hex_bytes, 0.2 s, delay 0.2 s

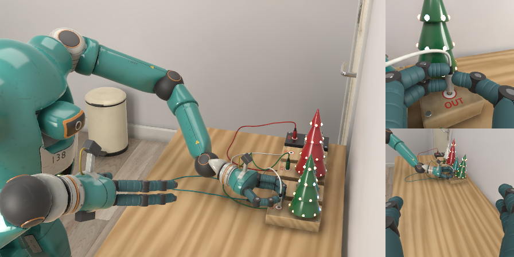R -95 522 815, 58 34 73, 81 -17 -57, 126, tips 0 -75 146, 12 74 147, -12 74 147. L 235 787 1165, 80 7 -60, -60 4 -80, 3, tips 0 11 129, 12 -8 130, -12 -10 131. Base. Camera 846, 0 45 89, 100 -1 0

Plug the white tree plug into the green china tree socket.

8008008008008008000008008008008008008008008008007868058008027CE800FFF800800800800800800800800800800800800
